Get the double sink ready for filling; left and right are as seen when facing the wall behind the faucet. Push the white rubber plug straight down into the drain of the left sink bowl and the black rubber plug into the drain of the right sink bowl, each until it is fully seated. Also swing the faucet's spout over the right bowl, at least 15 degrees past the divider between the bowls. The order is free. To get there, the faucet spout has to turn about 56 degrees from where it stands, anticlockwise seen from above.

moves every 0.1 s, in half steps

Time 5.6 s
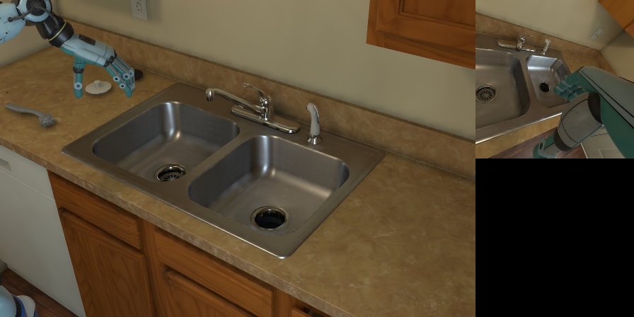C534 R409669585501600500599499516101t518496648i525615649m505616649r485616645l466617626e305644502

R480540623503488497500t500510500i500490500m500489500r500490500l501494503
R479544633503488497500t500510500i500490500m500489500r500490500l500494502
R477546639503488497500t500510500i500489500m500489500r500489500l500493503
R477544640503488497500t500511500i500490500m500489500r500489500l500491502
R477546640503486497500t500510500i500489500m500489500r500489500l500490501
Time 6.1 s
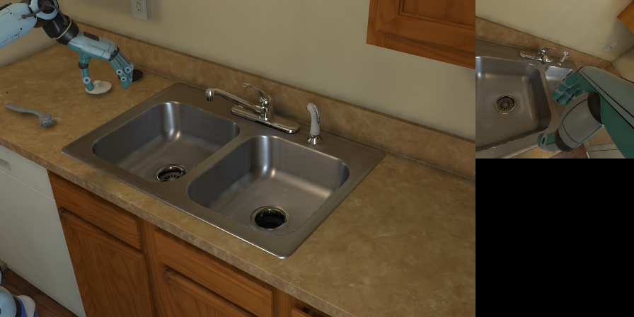C534 R405678612503600501597497525068t518513648i525598649m505598649r485599645l467604630e315643510

R477544639503486497500t500509500i500489500m500489500r500489500l500490500
R477546639503486497500t500509500i500489500m500490500r500489500l500491500
R479546640503488497500t500509500i500489500m500490500r500489500l500490500
R479546640503488497500t500509500i500494500m500495500r500495500l500489500
R479546640503486497500t500503500i500496500m500496500r500496500l500495500
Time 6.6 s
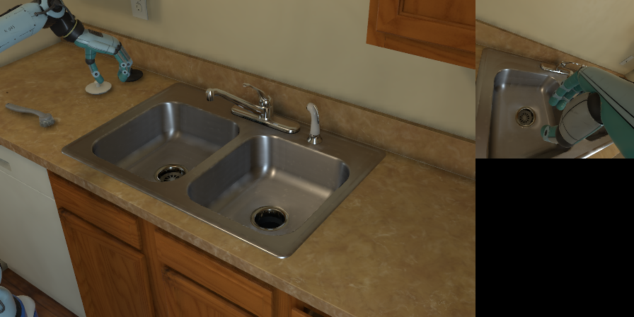C534 R401687641506600502594494533039t518526648i525583649m505584649r485584645l467587630e324643525

R477546639503486497500t500504500i500499500m500498500l500496500
R477546640503486497500t500503499i500497499
R479546640503486497500t501511498i500494499m500497499
R479546640503486497500t500502500i500499500m500499500
R479546638503486497500t500498500i500503500
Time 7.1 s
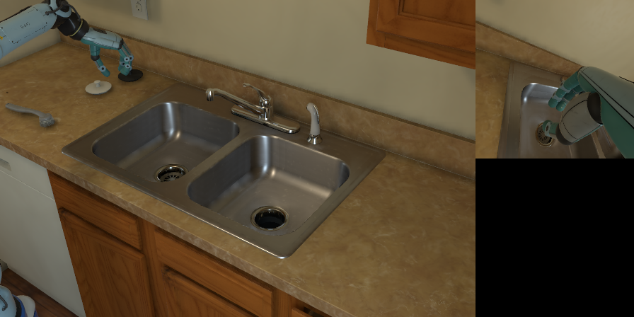C534 R397696670508600504590491542030t518533647i525579649m505581649r485582645l467585630e331647546

R479546638505484496500t499496501
R479546638505484496500i500502500m500501500
R479544638505484496500
R479544640503484497500
R479544638503484497500
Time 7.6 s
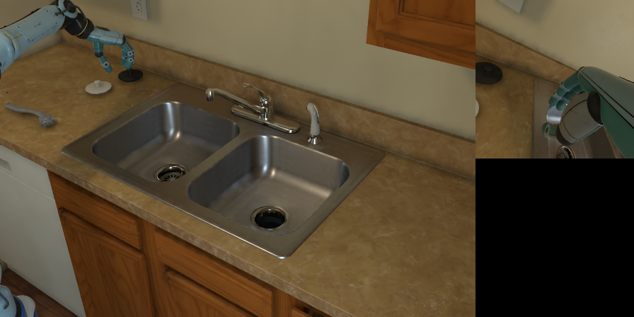C534 R393705696510599506585489551035t518530648i525582649m505582649r485582645l467585630e334655568

R479546640503484497500
R479546638505484496500
R481546639505484496500
R479546638505484496500
R481542633505484496500
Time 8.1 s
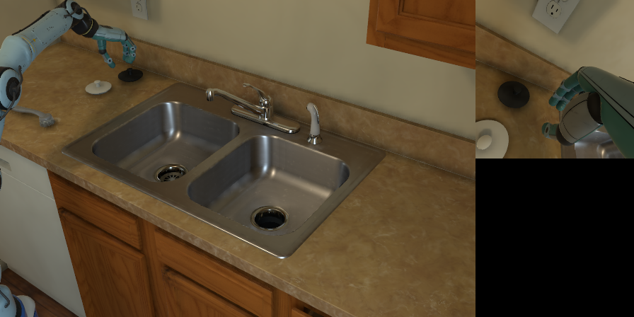C534 R388714724511599509579486560035t518530648i525582649m505582649r485582645l467585630e337670592

R484540621504484494500
R486534604503486497500
R488528584503490497500
R493520559
R496510533502496499500
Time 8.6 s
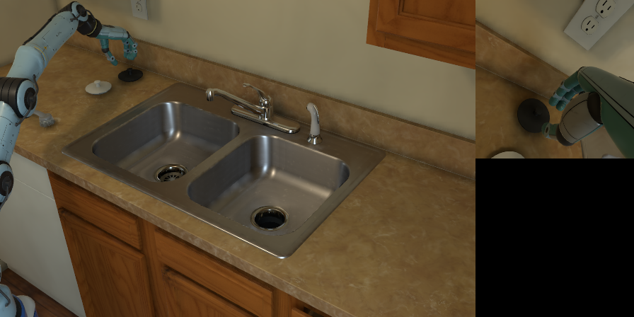C534 R385721746513599511573483567035t518530648i525582649m505582649r485582645l467585630e338687610

R498502513502498499500
hold
R500500500
hold
R503502501
R509514514
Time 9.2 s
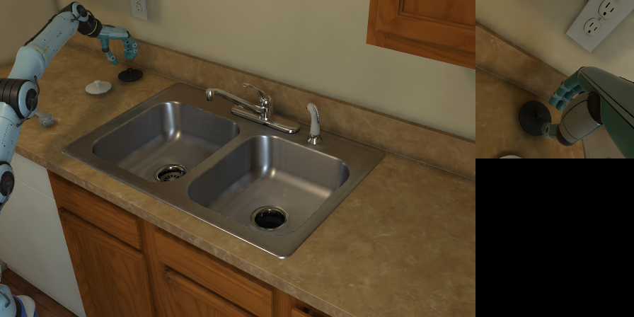C534 R385721747513598512572483567035t518530648i525582649m505582649r485582645l467585630e338689611

R517528526
R520544533
R519552532
R515552525
R510550516t500503500i500499500m500498500r500498500l500498500
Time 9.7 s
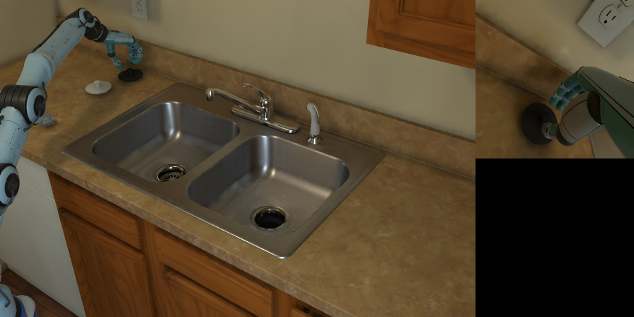C534 R389730753513599512572483567035t518530648i525582649m505582649r485582645l467585630e341697617

R504542507t500506500i500496500m500495500r500495500l500495500
R501534502r500495500l500495500
R500522500t500505500i500496500m500495500r500495500l500495500
Rt500504500i500496500m500495500r500495500l500495500
Rt500504500i500496500m500495500r500495500l501495500
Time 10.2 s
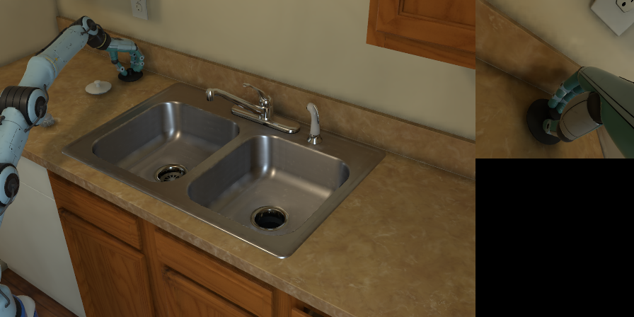C534 R389736754513599512572483567021t518537648i525577649m505575649r485575645l467578630e341698617

Rt500504500i500496500m500495500r500495500l501494500
Rt500505500i500496500m500495500r500495500l500495500
Rt500500499i500496500m500500499r500495500l500495500
Rt500503499i500499500m500499499
Rt500508498i500498499m500497499
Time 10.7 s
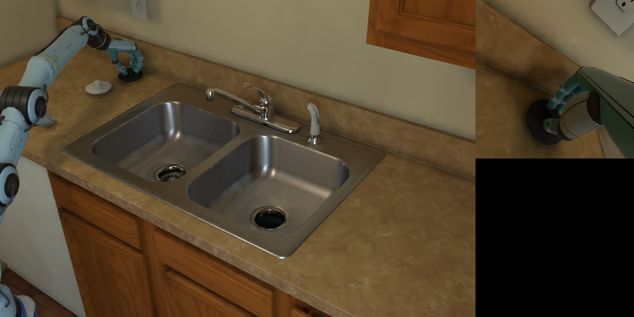C534 R389736754513598512572483567017t518538648i525573649m505573649r485568645l467570630e341698617

Rt501513496i500496498m500496499
Rt501511497
R501484489
R502464474m500496498
R506440449
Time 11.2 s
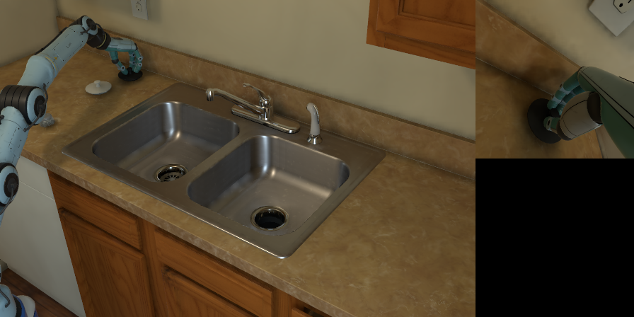C534 R389734752513598512572483567014t518541648i525573649m504572649r485567645l467569630e341696616

R513424426
R524424403
R536432387i499495499m501496499
R547454377500502500500t500511497i499494499m501495499
R556474372t500510498i500495499
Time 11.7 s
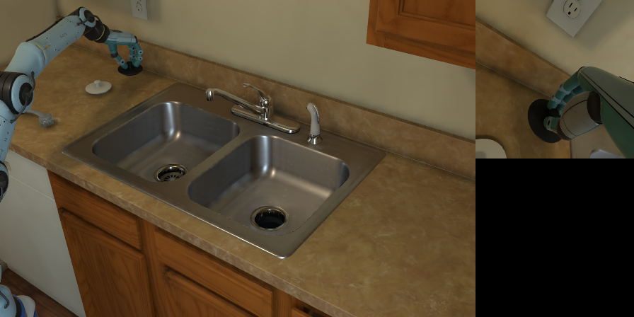C534 R395721733513598512572482567013t518541648i525573649m505572649r485567645l467569630e341676598

R560488372t500511497i500494498m500495498
R564496371t500512497
R564498371t500512496
R564500371t500510497
R564500371498502501500t500511496
